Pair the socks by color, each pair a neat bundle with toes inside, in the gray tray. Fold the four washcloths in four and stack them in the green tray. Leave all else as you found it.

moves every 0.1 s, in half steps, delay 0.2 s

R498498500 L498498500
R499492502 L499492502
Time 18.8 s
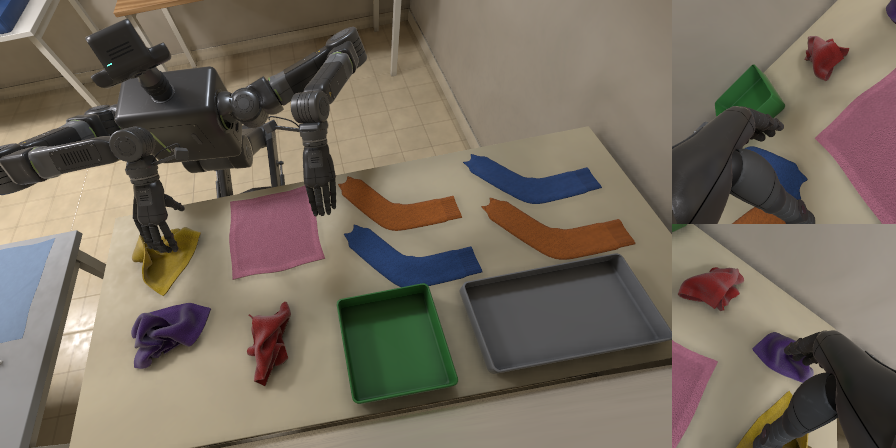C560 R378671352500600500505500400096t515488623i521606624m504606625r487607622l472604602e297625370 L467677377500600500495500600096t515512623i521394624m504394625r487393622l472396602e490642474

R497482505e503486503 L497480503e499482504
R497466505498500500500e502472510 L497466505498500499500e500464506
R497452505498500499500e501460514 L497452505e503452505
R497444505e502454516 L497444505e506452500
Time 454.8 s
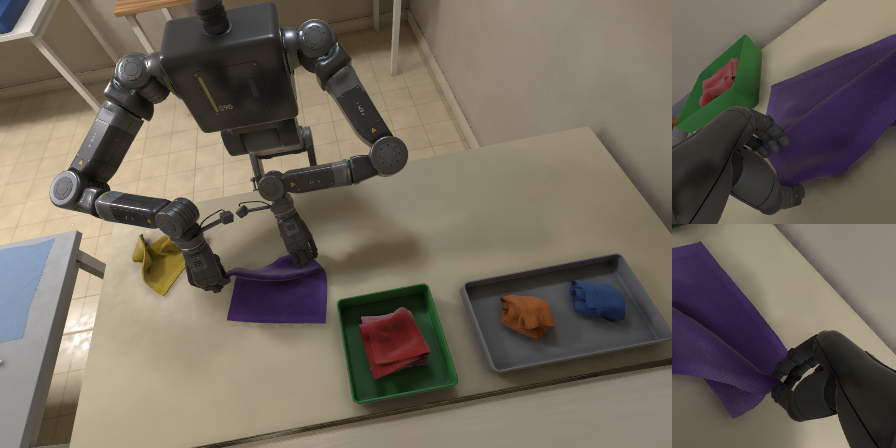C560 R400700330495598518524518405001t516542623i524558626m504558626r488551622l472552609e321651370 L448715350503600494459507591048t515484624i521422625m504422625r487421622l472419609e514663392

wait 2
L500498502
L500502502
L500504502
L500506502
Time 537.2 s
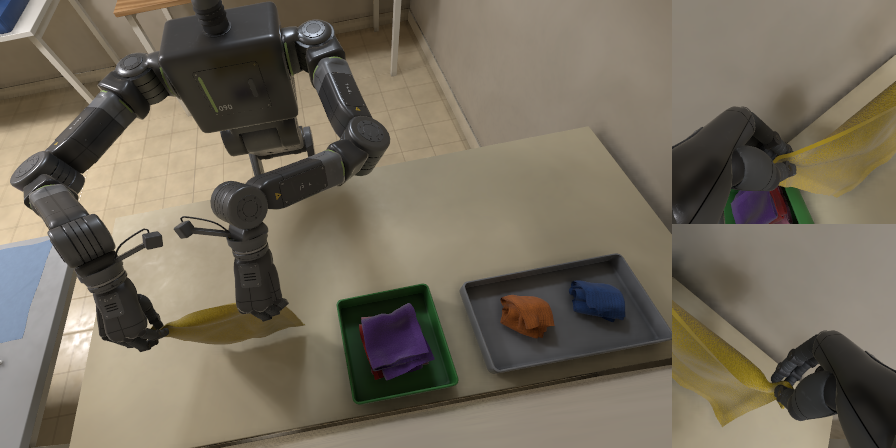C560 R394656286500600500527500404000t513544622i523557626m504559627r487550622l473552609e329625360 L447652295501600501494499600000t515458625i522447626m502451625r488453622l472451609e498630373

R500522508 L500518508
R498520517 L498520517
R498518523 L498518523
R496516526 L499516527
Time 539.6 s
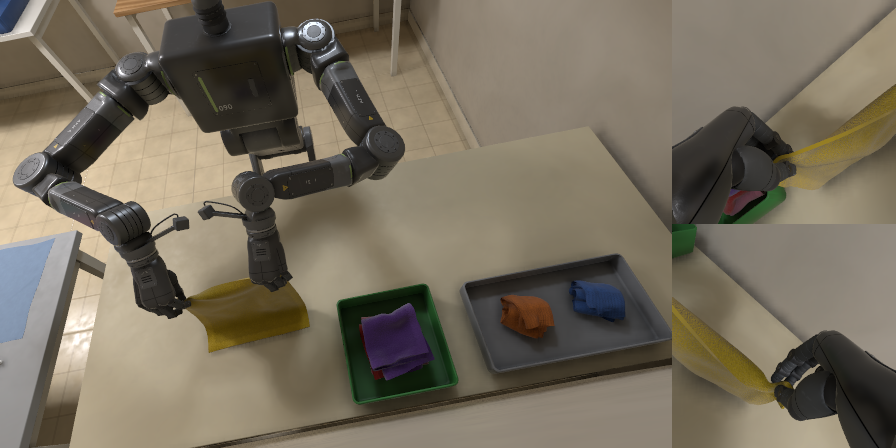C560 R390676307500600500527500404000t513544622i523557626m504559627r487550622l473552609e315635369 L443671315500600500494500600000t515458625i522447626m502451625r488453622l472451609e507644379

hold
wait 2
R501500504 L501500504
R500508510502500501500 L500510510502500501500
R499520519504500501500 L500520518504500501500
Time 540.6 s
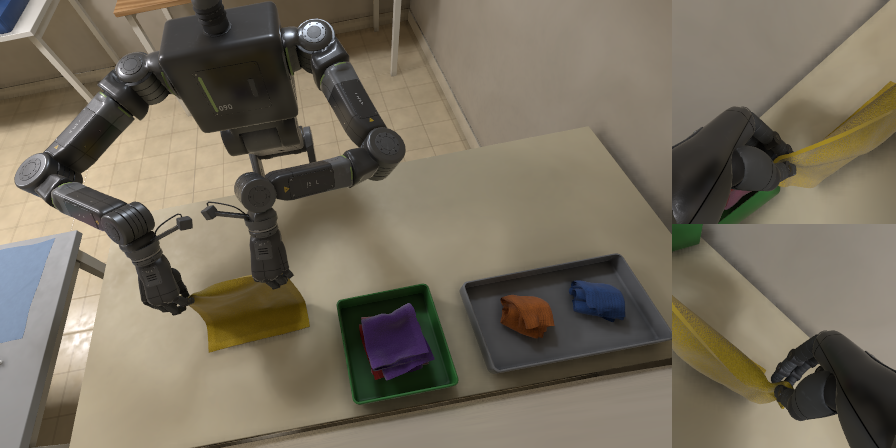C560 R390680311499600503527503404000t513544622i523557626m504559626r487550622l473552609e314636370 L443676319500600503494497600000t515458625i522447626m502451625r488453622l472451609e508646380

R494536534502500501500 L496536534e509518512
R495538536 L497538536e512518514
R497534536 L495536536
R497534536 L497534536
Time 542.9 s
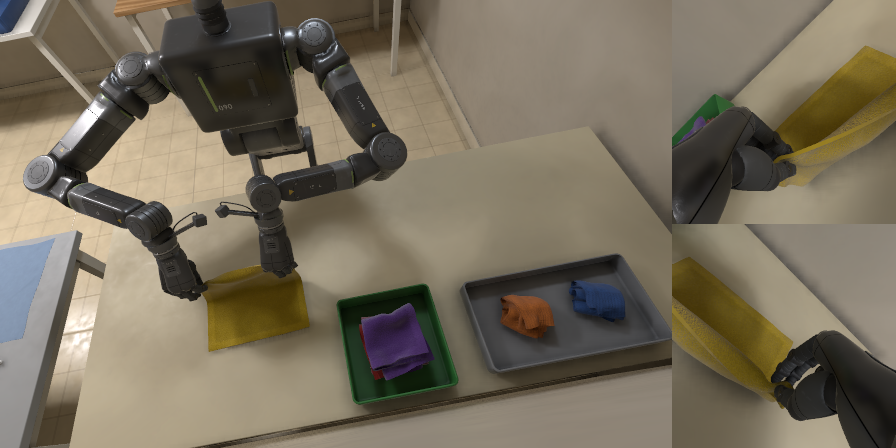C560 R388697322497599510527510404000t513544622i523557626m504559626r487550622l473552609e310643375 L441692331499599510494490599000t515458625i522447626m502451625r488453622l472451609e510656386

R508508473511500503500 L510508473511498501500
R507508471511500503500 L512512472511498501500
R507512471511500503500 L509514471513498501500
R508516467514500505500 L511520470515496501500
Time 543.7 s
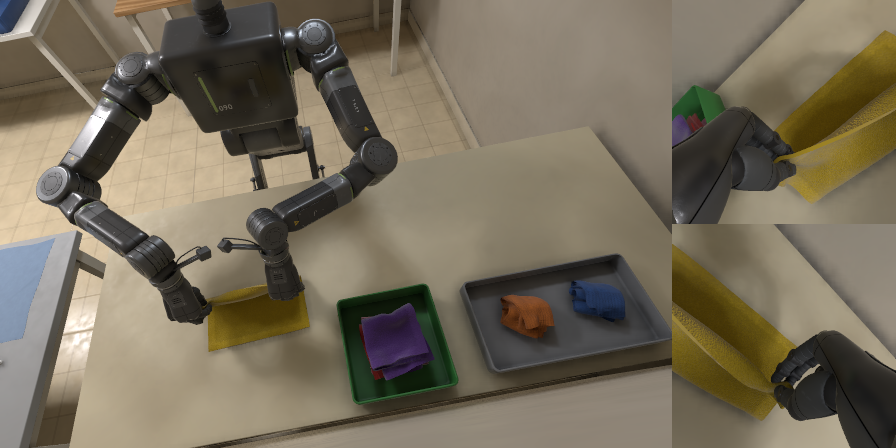C560 R391702310492596527526528408000t513544622i523557626m504559626r487550622l473552609e322643366 L444699320497596528490472596000t515458625i522447626m502451625r488453622l472451609e504655382

R508520473511500503500 L510526473513496501500
R508520473511500503500 L511526477511498501500
R506522476511500503500 L511526477511498501500
R505520478512500505500 L509526479511498501500
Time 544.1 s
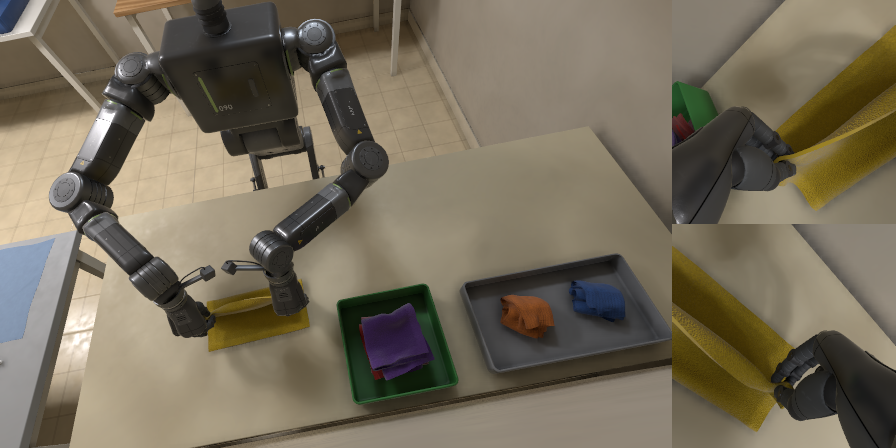C560 R392707304490593535526537411000t513544622i523556626m504559626r487550622l473552609e331645363 L446705314495593536489463592000t515458625i522447626m502451625r488453622l472451609e499654380

R506520482512500505500 L506524482511496501500
R504518484509500504500 L507522486511496501500
R503516489507498502500 L506520490509498502500
R502514491507498502500 L504520493506500500500
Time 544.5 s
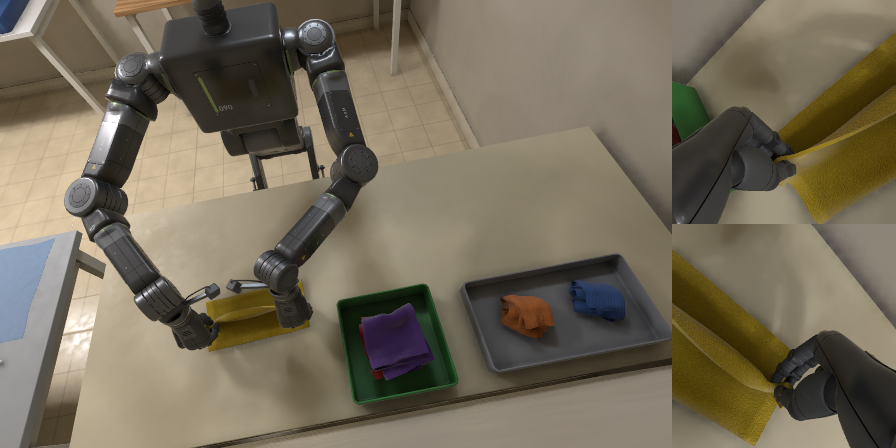C560 R393712300487589543525545414000t513544622i523556626m504559626r487550622l473552609e341646359 L447710310494590544488456589000t515458625i522447626m502451625r488453622l472451609e492654377

R501514496 L505518495504500501500
R501512498504500501500 L503514497504498501500
R500508498 L503510497
R500504498502500501500 L502504500502500500500
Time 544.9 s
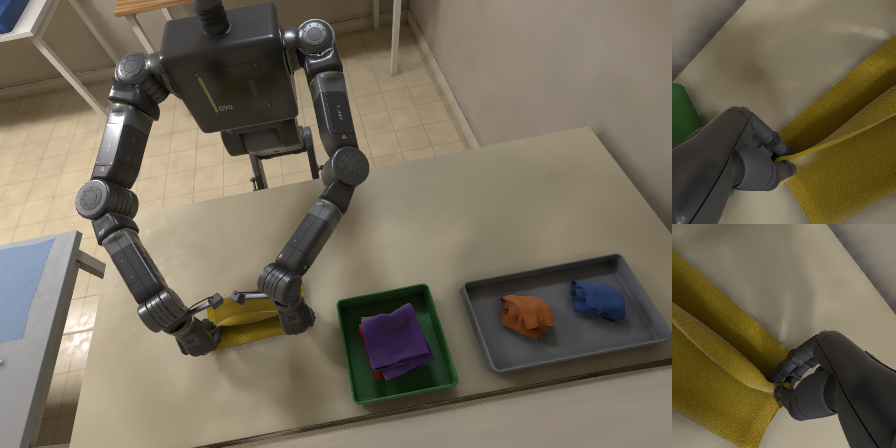C560 R394715298486587547525549416000t513544622i523556626m504559626r487550622l473552609e347647358 L448714308492587548488451587000t515458625i522447626m502451625r488453622l472451609e487654376

R500500500 L502500501
hold
hold
hold
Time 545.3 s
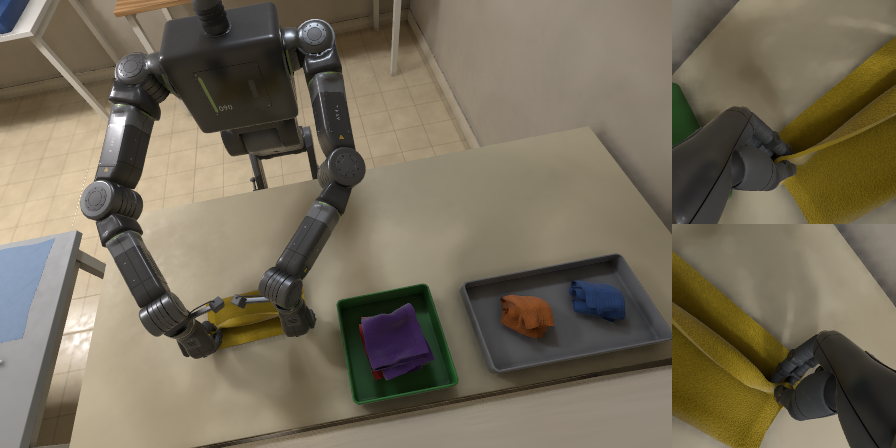C560 R394716298486586548525550417000t513544622i523556626m504559626r487550622l473552609e350647358 L448715308492587549488450586000t515458625i522447626m502451625r488453622l472451609e485653376

Rt505522489i497485493m500490495r500502500l499502500 Lt504470486i497519492m502507496r500498500l500498500
Rt503506497i498497497m500499498r500508500l498509501 Lt502489495i499504498m501495499r500493500l498491501
R500496502t502486501i498510499m500509499r500520501l499516501 L502496501t500511499i499489499m501487500r500483501l499479501
R500496500t502479502i498514500m500512499r500515500l500515500 L502496500t500520500i499484500m501484500r500481500l500479500
R500494500t501478502i499514501m500511500r501508499 Lt501522500i498483499m501486499r500487500
R502494501t500489501i500507500m500505500r500505499l501507499 L498496500502500500500t500512500i499490499m501489500r500492499l501494499
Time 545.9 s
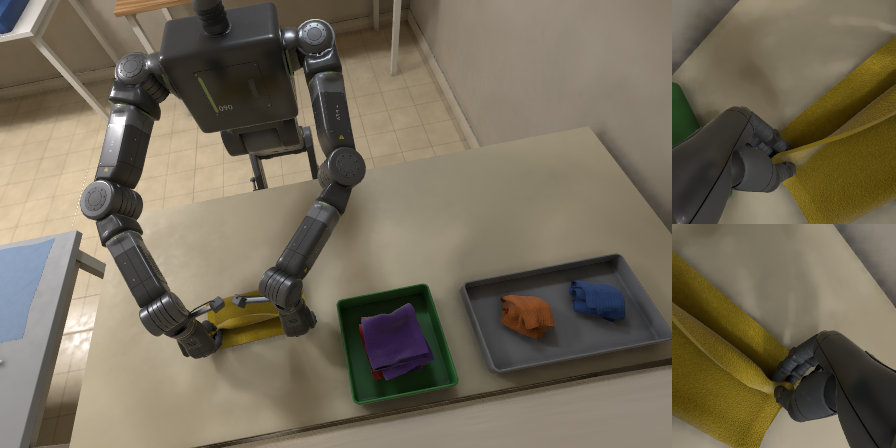C560 R394716298486586548524550417004t514541622i522559625m504561625r487560622l471561610e350647358 L448716308493587549487450586000t514458624i522444626m503445625r488445622l471441610e485653376

R502494501502500500500t500497500i500501500 Lt500503500i499497499m500494500r500495500
R502494500 L500494500
Rt500501500
R502494500500500502500 L502496500
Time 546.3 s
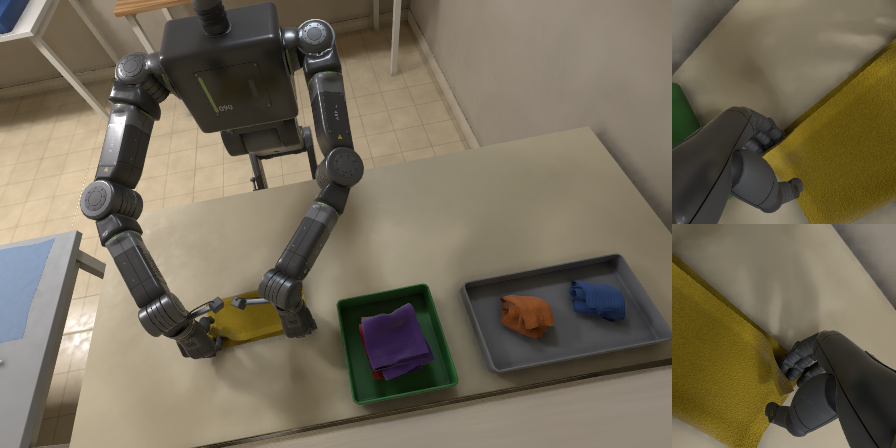C560 R394715297486586549525551417035t515522624i521572625m504571625r487570621l472572609e350647358 L448715307493586550487449585035t515478624i521429625m504429625r488430622l472427609e483653375

R501494498498500500500 L502496500
R503494495496500499500 L501494496496500501500
R501494489491500498500 L504494491492500500500
R504492484487500497500 L507494486487500499500
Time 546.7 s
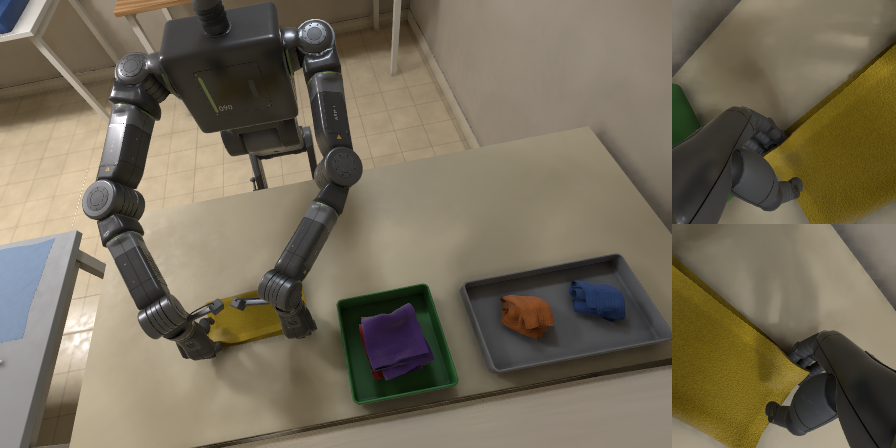C560 R394715297485586549524551418034t515522624i521571625m504571625r487571621l472573609e352646357 L448715307493586550487449585034t515477624i521429625m504429625r488429622l472426609e483652375

R505492478484500496500 L507494480485500498500
R506492476484500496500 L506494476483500498500
R506492474484500496500 L506492476483498496500
R506490474482500494500e497492497 L506492476483498498500
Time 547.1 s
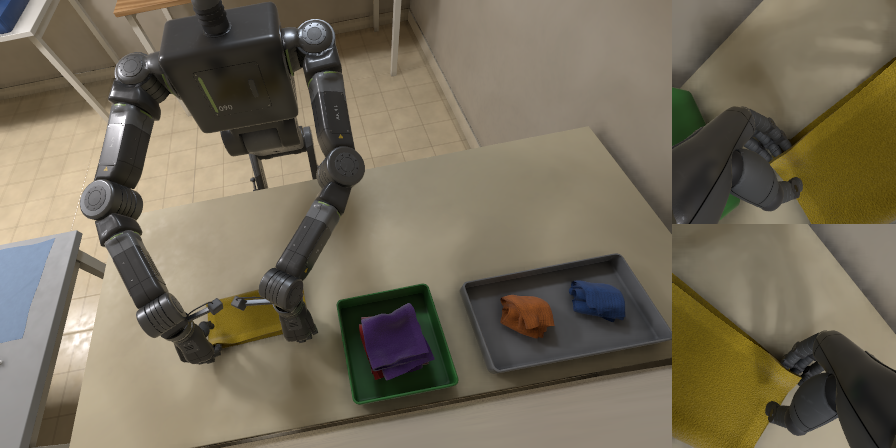C560 R395714293487590542525544414034t515523624i521571625m504571625r487571621l472573609e350646357 L449714303493590544487456589034t515477624i521429625m504429625r488429622l472426609e484652375

R506488474482500494500e494492500 L506490476481500499500
R503486472480500495500 L506488476481500497500e510492500
R504486476480500495500 L507486480479500497500
R502482485480500495500t500497500i500503500m500503500r500504500l500504500 L505480486479502497500t500503500i500497500m500497500r500497500l500497500
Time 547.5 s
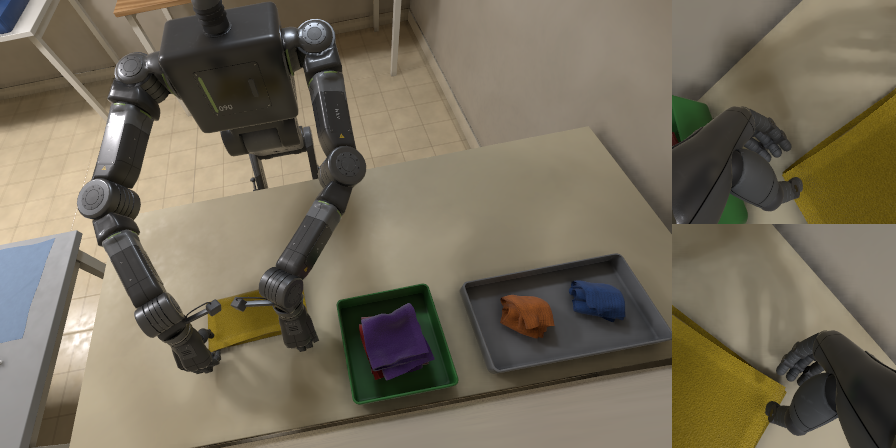C560 R396713287491594532527533410034t515523624i521571625m504571625r487571621l472573609e349645357 L450713297495594533486467593034t515477624i521429625m504429625r488429622l472426609e485652375

R495474495480500493500t500495500i500505500m500505500r500505500l500505500 L503472497479514499500t500505500i500495500m500495500r500495500l500495500
R488462503478500493500 L500462508482526500500
R477450506478500493500 L501452514482532500500
R475444506478500493500 L500446516482530500500
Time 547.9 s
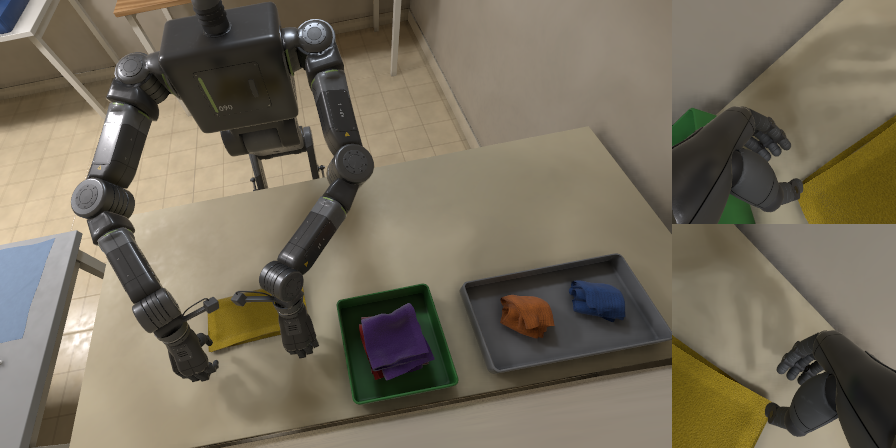C560 R396710282494598518528519406039t515520624i521574625m504574625r487575622l472577609e344645358 L451710293497598519488481597039t515480624i521426625m504426625r488426622l472423609e491652376

R474446504482500494500 L501448514484526500500
R481458505486500495500 L501458512488522501500
R488476503491500498500 L500476508
L501490504498504500500
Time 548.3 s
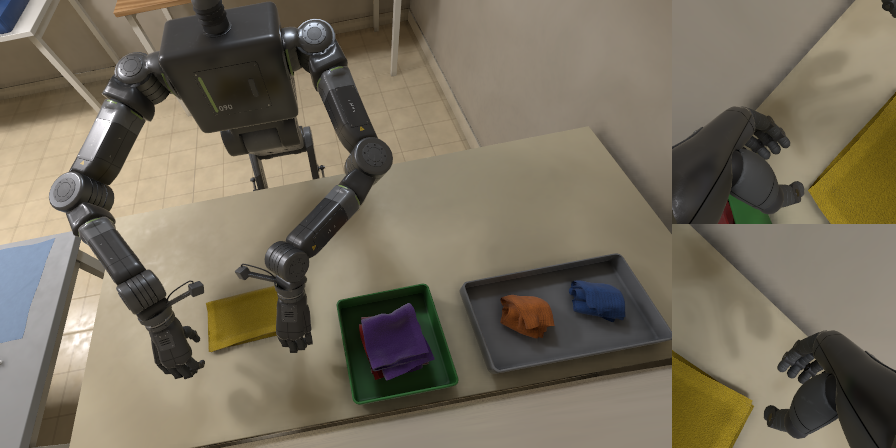C560 R391700282499600504528504404043t515518624i521576625m504576625r487576622l472578609e331643362 L452700295500600506509494599044t515482624i521424625m504424625r488424622l472422609e502651380

hold
R500498502
hold
R495494505t500498500i500502500m500501500r500502500l500502500 L501498504500504500500t500503500i500497500m500498500r500497500l500497500
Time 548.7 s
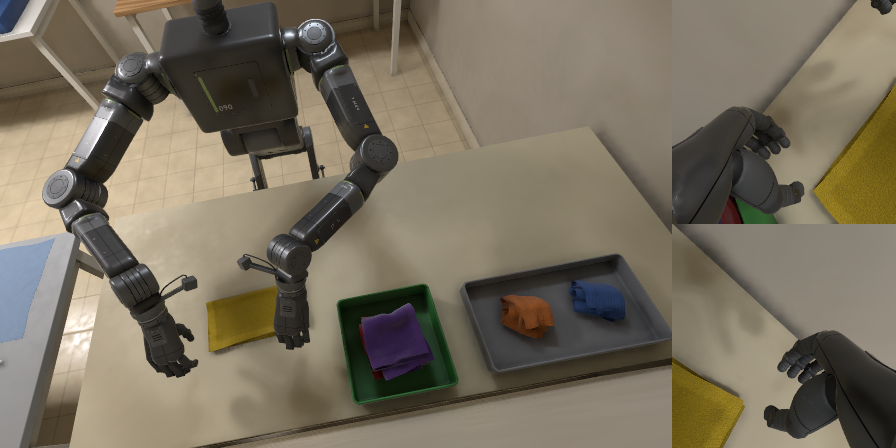C560 R390697282500600500528500404043t515518624i521576625m504576625r487576622l472578609e328643363 L451697296500600504514496599044t515482624i521424625m504424625r488424622l472422609e504651380

R488492509 L502498508498510500500
R477490514498500499500i500501500m500501500 L501500512498518500500
R469488516496498499500 L500500516499524502500
R462486520496498499500 L498500517499528502500
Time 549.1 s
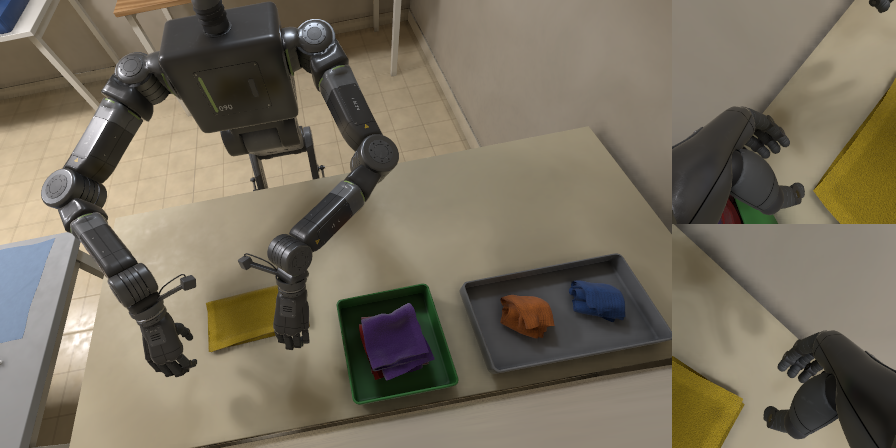C560 R389697283500600500528500404046t515517624i521577625m504577625r487578621l472580609e327642364 L451697296501600503517497598048t515484624i521422625m504422625r488422622l472419609e505651381

R458486523496498499500 L499500519499532502500
R454486524495498497500e451488529 L499500521497534503500
R452484524495498497500 L499500523497536503500
R449482527495498497500 L499502523497538503500e519498510
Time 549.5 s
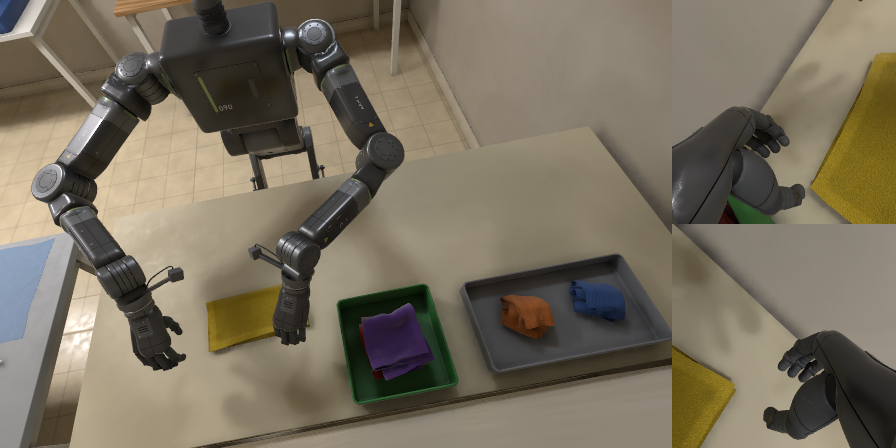C560 R382695286501600497529497404046t515516624i521578625m504578625r487578621l472580609e319642368 L451698299500600502535498594049t515485624i521421625m504422625r488421622l472419609e508652383

R447482528494498500500 L499504523499540502500
R445484528494498500500 L499502523499542502500
R447484528493498498500 L500502525499542502500
R449482525495498497500 L500502525497540503500
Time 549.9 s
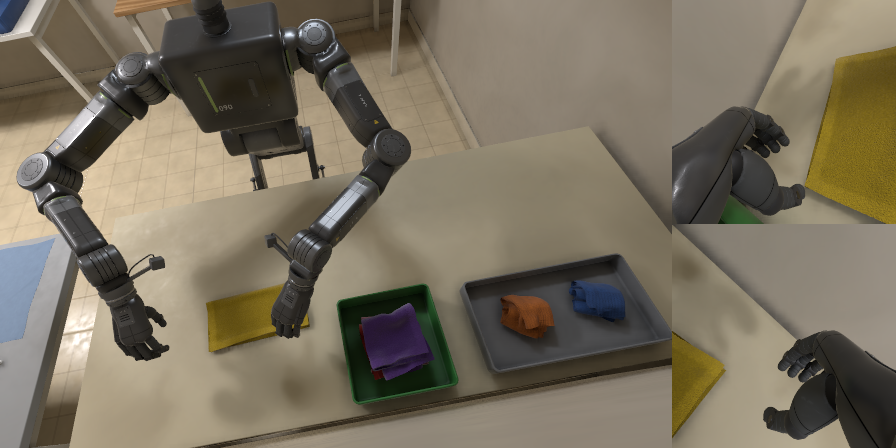C560 R371692291502600493531492405046t515516624i521578625m504578625r487578621l472580609e309639375 L451699303499600500559501581049t515485624i521421625m504422625r488421622l472419609e512652385

R450482525495498497500 L499502523497538503500
R452484524496498499500 L499502521497536503500
R454486524496498499500 L501500520499536502500
R458486523496498499500 L501502520499532502500
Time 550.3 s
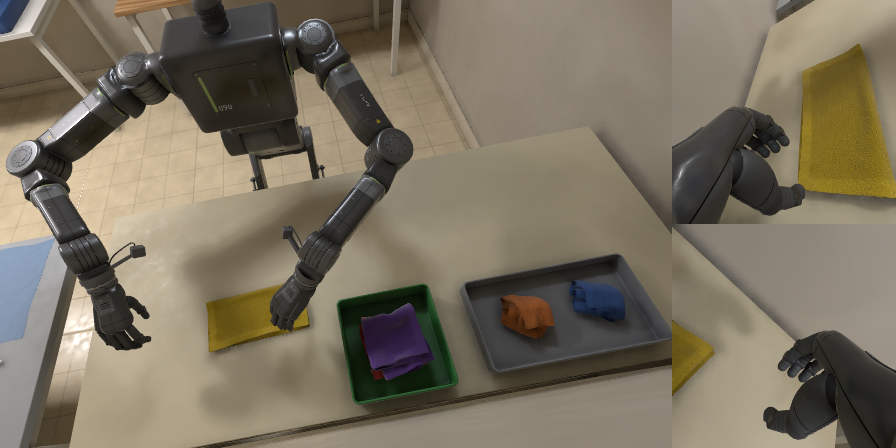C560 R361689295504599489532488406046t515516624i521578625m504578625r487578621l472580609e300637384 L450700308497600499579503562049t515485624i521421625m504422625r488421622l472419609e514653387

R466486519496498499500 L500500516498528500500
R469488518 L501502514498524500500
R477490514498500499500 L501498512498520500500
R484492510 L500500510500514502500
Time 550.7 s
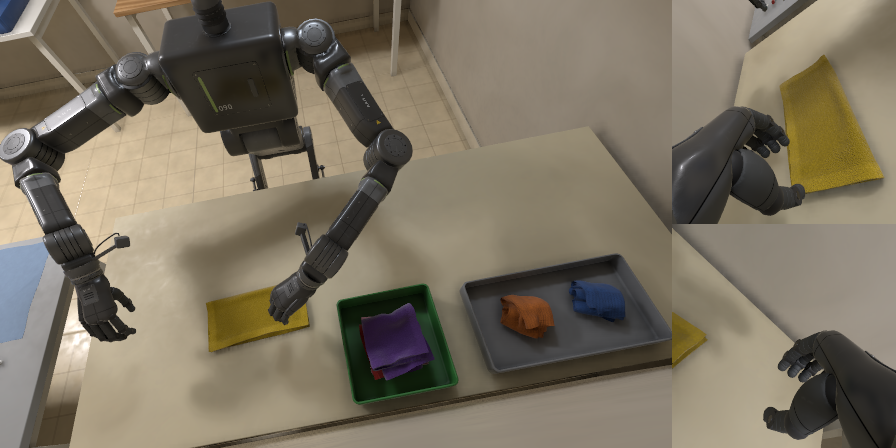C560 R352686299505599485533485407046t515516624i521578625m504578625r487578621l472580609e294635391 L450700311495600498590505543049t515485624i521421625m504422625r488421622l472419609e513654387

hold
hold
hold
hold
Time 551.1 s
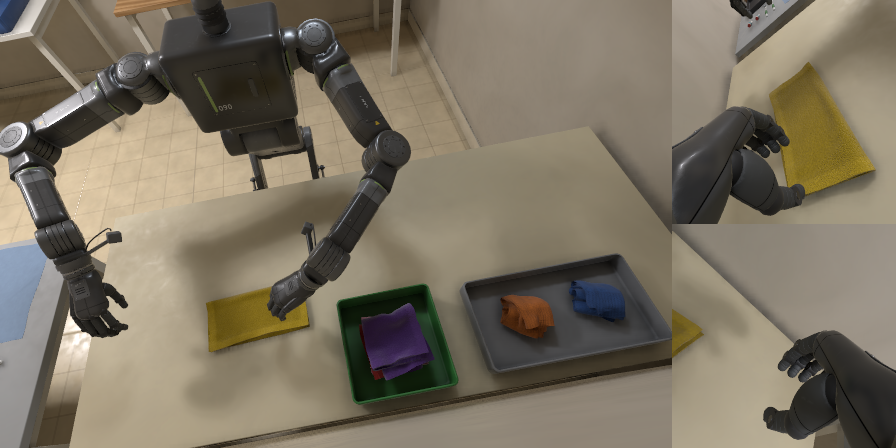C560 R348685301506599484533483407046t515516624i521578625m504578625r487578621l472580609e292634395 L450700313495600498594506533049t515485624i521421625m504422625r488421622l472419609e512655386

L500508506500502500500
L495520512498506499500
L491534515500510498500
L489538515500512500500
L493538512500512500500
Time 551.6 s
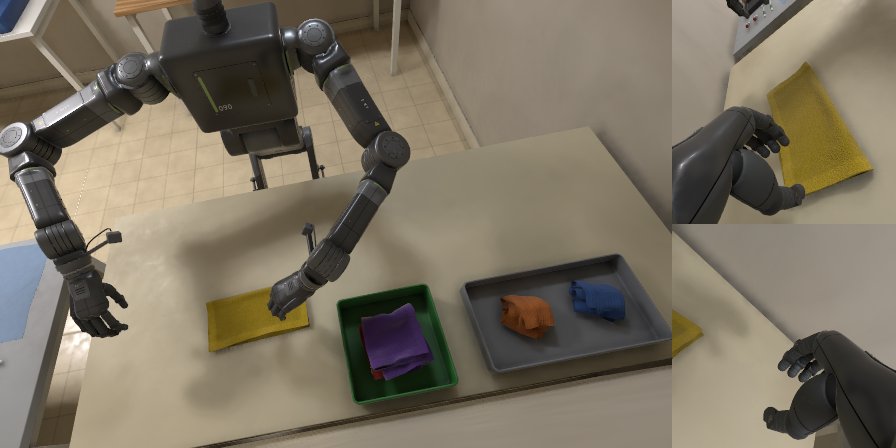C560 R348685301506599484533483407046t515516624i521578625m504578625r487578621l472580609e292634395 L449702313495600498595505531049t515485624i521421625m504422625r488421622l472419609e512656387

L496532509498510500500
L500528506
L501526504
L502522501e496502499
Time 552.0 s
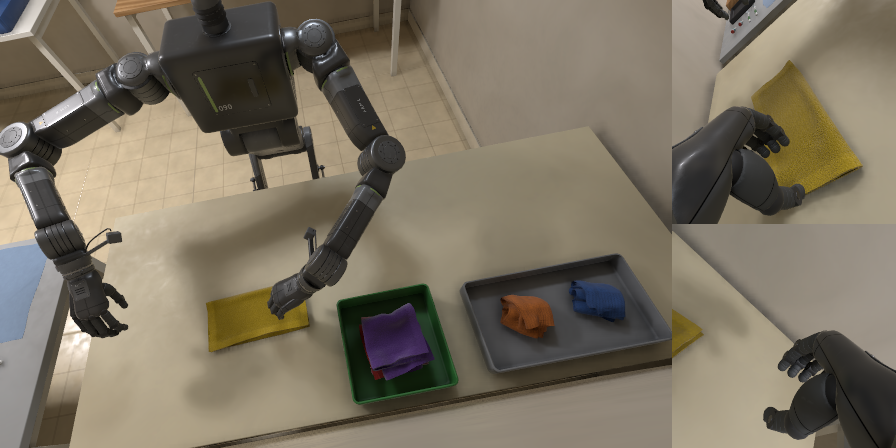C560 R348685301506599484533483407046t515516624i521578625m504578625r487578621l472580609e292634395 L447710315495600498597505523049t515485624i521421625m504422625r488421622l472419609e509659387

L502520501
L502516501
L500512502
L500506502
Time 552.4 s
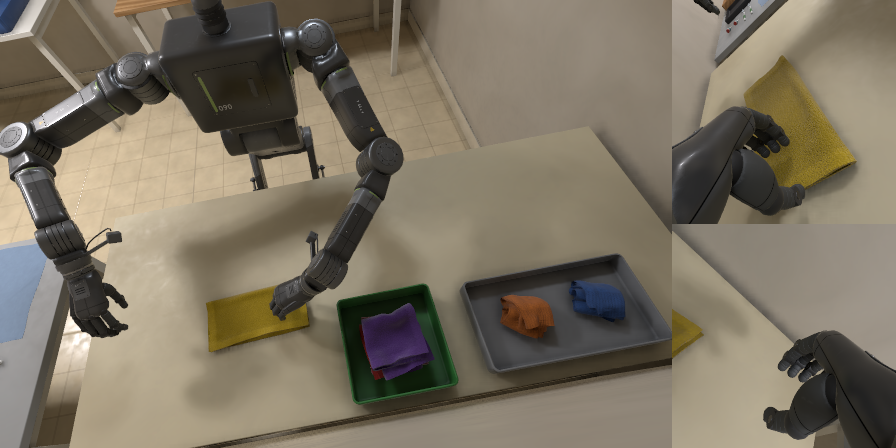C560 R348685301506599484533483407046t515516624i521578625m504578625r487578621l472580609e292633395 L447715316495600498597505523049t515485624i521421625m504422625r488421622l472419609e508660387

hold
hold
hold
hold
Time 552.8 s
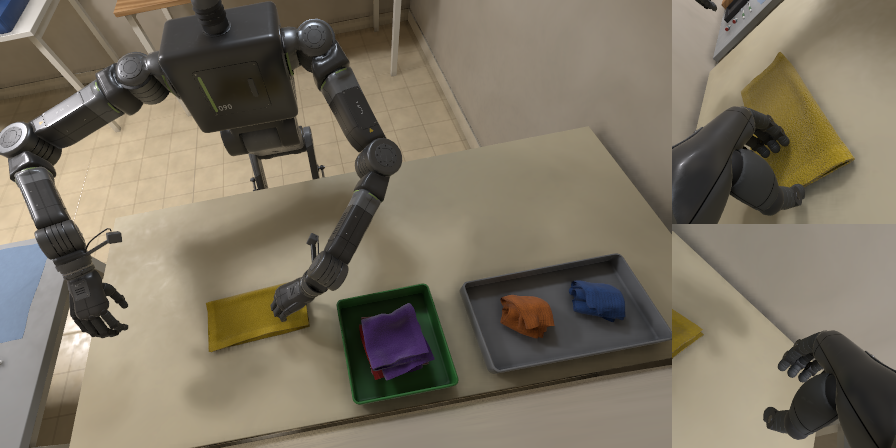C560 R348685301506599484533483407046t515516624i521578625m504578625r487578621l472580609e292634395 L447717316495600498597505523049t515485624i521421625m504422625r488421622l472419609e508661387

L500502502
L500504502
L500506502
L502506501
L502506501
L500506502
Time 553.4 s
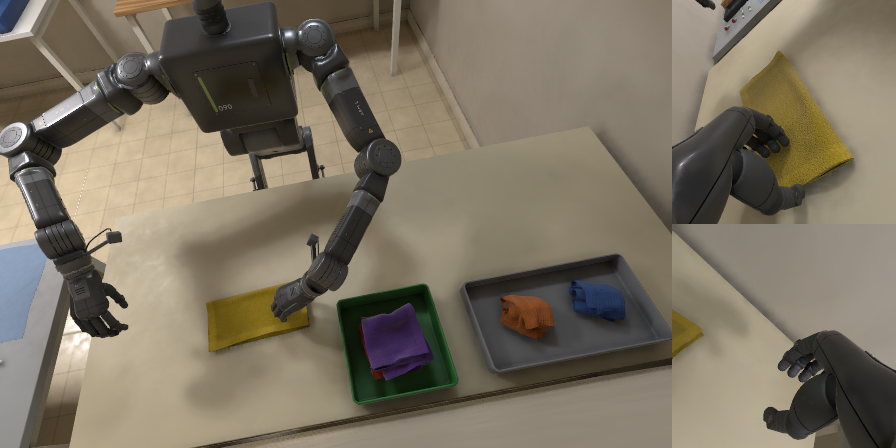C560 R348685301506599484533483407046t515516624i521578625m504578625r487578621l472580609e292634395 L447718316495600498597505523049t515485624i521421625m504422625r488421622l472419609e507662387

L500506502
Lt500498500r500504500l500504500
L499504502t501488499i500505500m500502500r500505500l500506500
Lt501478496i500511499m500505499
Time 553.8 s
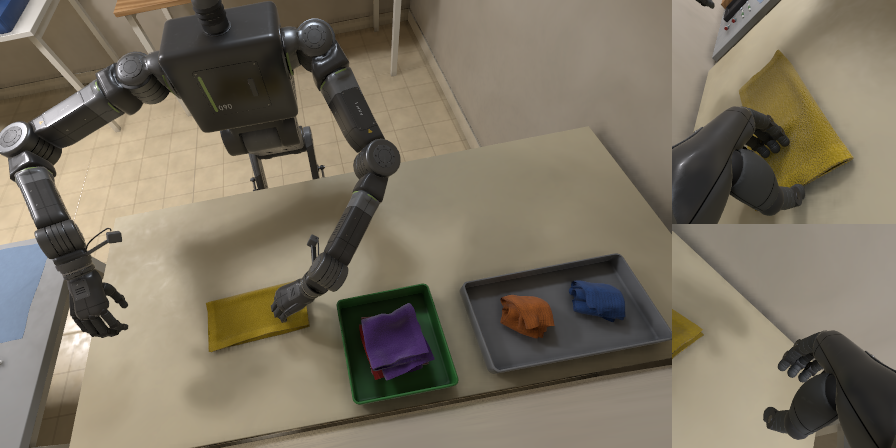C560 R348685301506599484533483407046t515516624i521578625m504578625r487578621l472580609e292633395 L447719315495600498597506523049t515485624i521421625m504422625r488421622l472419609e507662387

L496504501t503468491i500517497m500509498r500503500l500503500
L498504500500500502500t502474491i500517496m500510498r500505500l500504500
L499504502t501484494i500513497m500508499r500506500l500506500
L499504502t500490497i500512498m500507500r500506500l500506500
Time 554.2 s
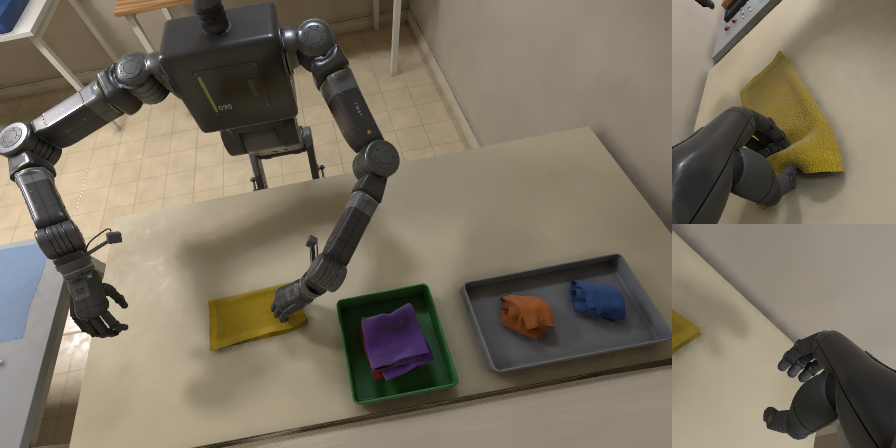C560 R348685301506599484533483407046t515516624i521578625m504578625r487578621l472580609e292634395 L446719315494600498597506523014t517459619i521433624m504429623r488427622l472425609e506662387

L497504503t500491497i500511498r500505500l500505500
L496504501t501487495i500513497m501507499r500505500l500505500
L496506501500500500500t500488495r500505500l500505500
L496506501t501485494i499514496m500507499
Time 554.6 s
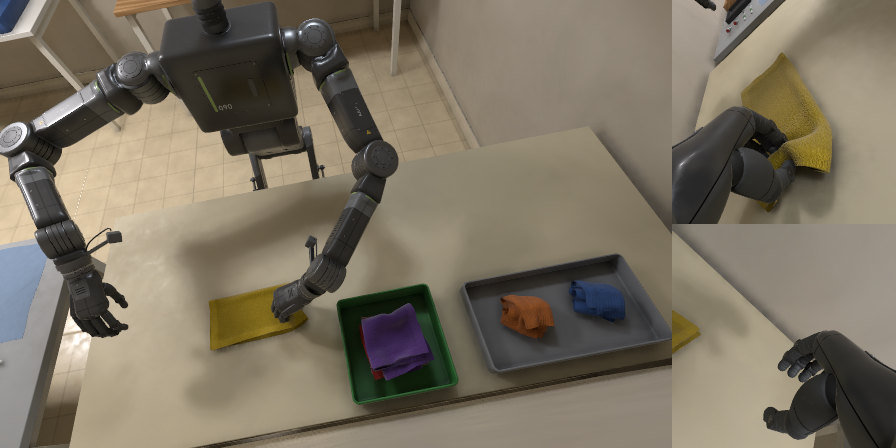C560 R348685301506599484533483407046t515516624i521578625m504578625r487578621l472580609e292634395 L445719315493600498597507523007t517457619i521436624m504435623r488434622l472432610e505663387

L497506503t501484493
L497504503500500500500i499515495m500507498r500502500l501502500
L496506501t501482492i500516495r500502500
L494506501m501507498r500502500l500502500
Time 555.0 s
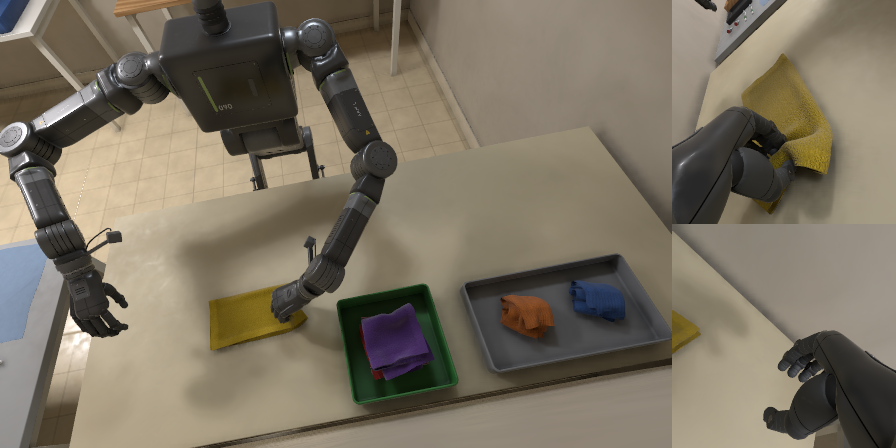C560 R348685301506599484533483407046t515516624i521578625m504578625r487578621l472580609e292634395 L444719315493600498597507523006t518457620i520436625m504437624r488438622l472437609e505663387

L494504501500500500500
Lt501481492r500502500l500501500
L496504501500500502500i499517494m500508497l500501500
Lt501481491
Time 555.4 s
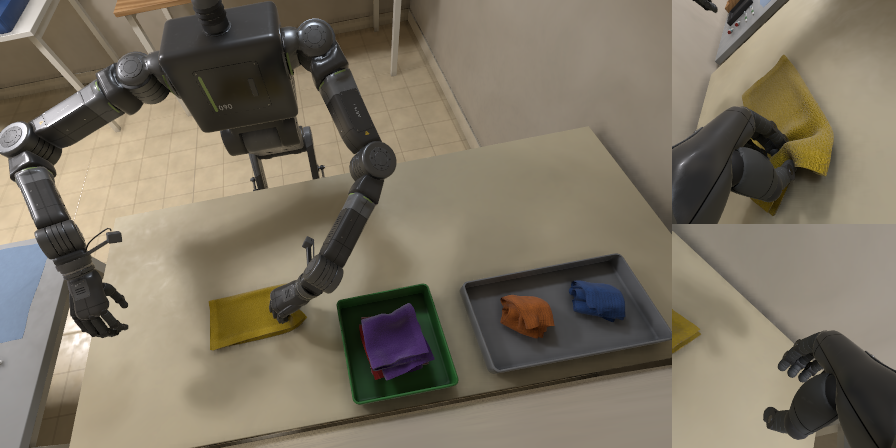C560 R348685301506599484533483407046t515516624i521578625m504578625r487578621l472580609e292634395 L443719315492600497597508523006t518457620i521436625m505438624r488440622l472439609e504663387

L499506502t501481491i499518494r500502499l500501500
hold
L501504504l500501500
Lt501480491r500501500
Lm500509498
hold
Lt501480490i500519493m500509497l500501500
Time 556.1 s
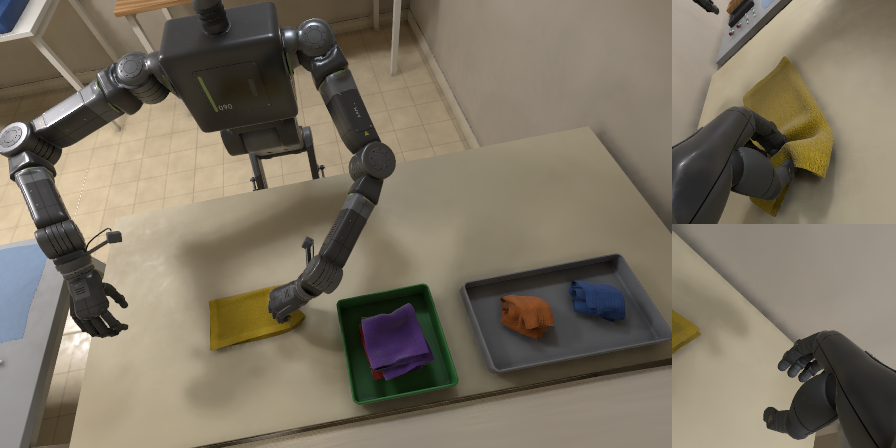C560 R348685301506599484533483407046t515516624i521578625m504578625r487578621l472580609e292634395 L442719314491600498597509523005t518457621i520436626m504438624r488442622l472441609e504663387

Lt501479490r500501500
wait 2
L499496502501500498500m501509496r500501500
L496488501501502496500
L492476500500502494500
L490468500502500491500
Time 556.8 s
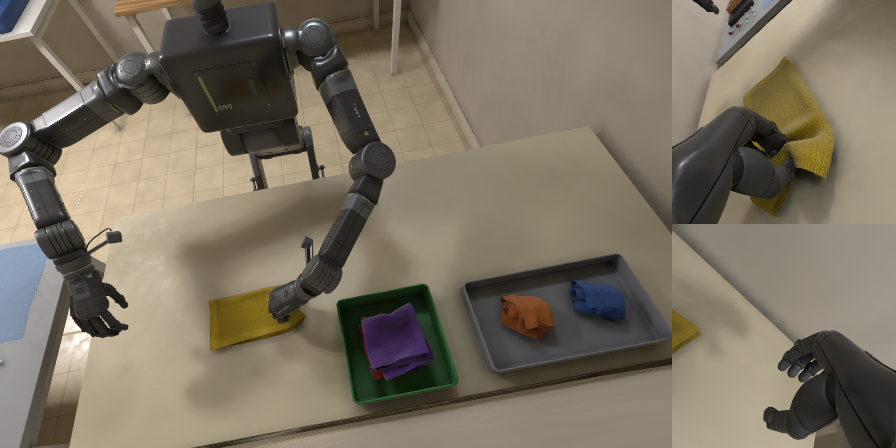C560 R348685301506599484533483407046t515516624i521578625m504578625r487578621l472580609e292634395 L442718314492600498597508523005t518457621i521436626m504438625r487443622l472442609e504663386

L488462501502500491500l500501500
L490464500502500493500
L492468500501500496500
L496476499501500496500
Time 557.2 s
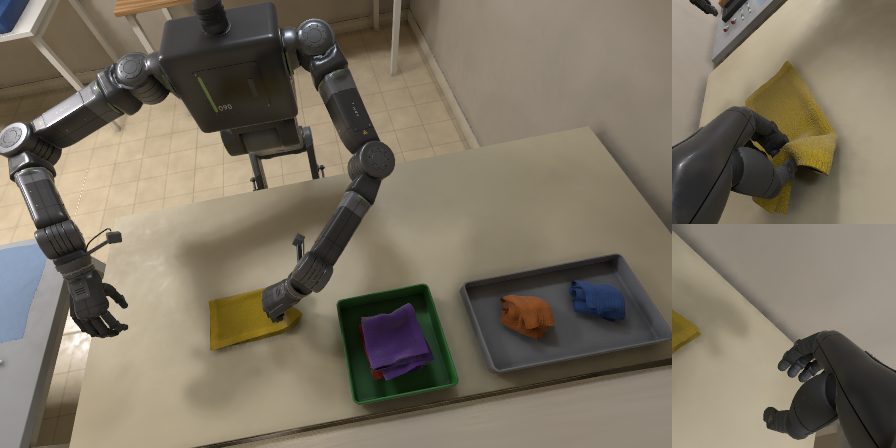C560 R348685301506599484533483407046t515516624i521578625m504578625r487578621l472580609e292634395 L440713314498600499597502523005t518457621i522436626m504438625r487443622l472442609e503659384

L498486500
Li499519493
hold
L502496501
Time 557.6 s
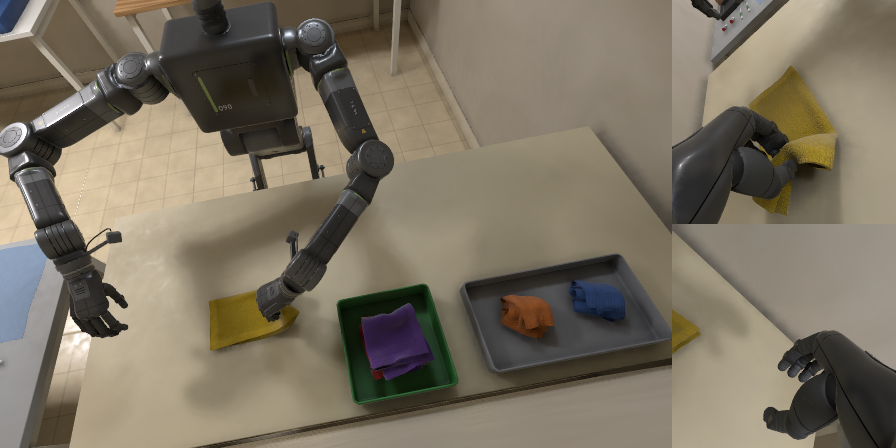C560 R348685301506599484533483407046t515516624i521578625m504578625r487578621l472580609e292633395 L439709314500600500597500523005t518457621i522436626m504439625r487443622l472442609e502657382

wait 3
L511498510499498502500
L523498517499496504500
L535500526498492507500
L538498530498490509500
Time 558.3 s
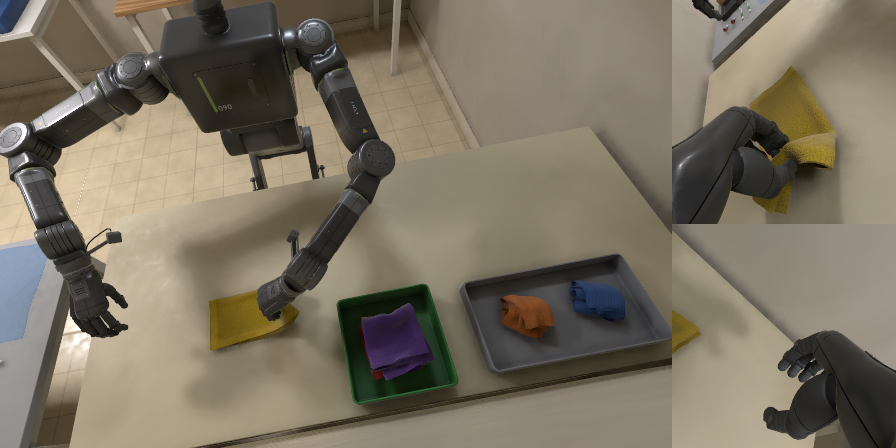C560 R348685301506599484533483407046t515516624i521578625m504578625r487578621l472580609e292633395 L440709315499600500597501523005t518457621i522436626m504439625r487443622l472442609e503657383

L543498531498490509500
L542498529498490509500
L542498527498492507500e546504536
L543500524499494504500e543498533
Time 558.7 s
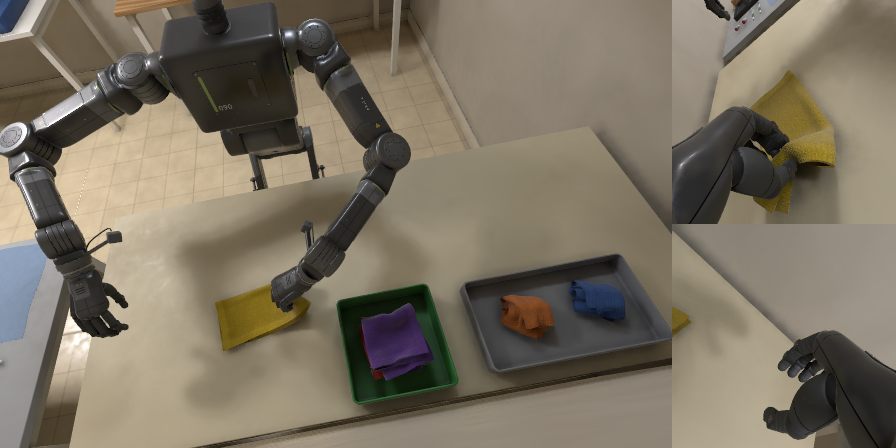C560 R348685301506599484533483407046t515516624i521578625m504578625r487578621l472580609e292633395 L447709320494600498595506529005t518457621i522436626m504438625r487443622l472442609e513660390

L545498524499494502500
L547500523500494502500
L540498519500496502500
L532498515500496502500
